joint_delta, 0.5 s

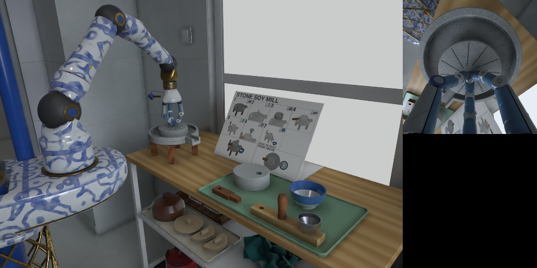R joints -32 38 -2 89 2 53 11, 507 259 156, 0 -1 -100, 95 31 0, 6, tips 0 -11 146, 9 5 146, -10 5 146. Torso joints 551. Base. Camera 20 -918 521, 45 84 -32, 87 -48 -4

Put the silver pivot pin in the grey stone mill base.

R499500500499500501502505t500497501i502501500m498502500 B500500500
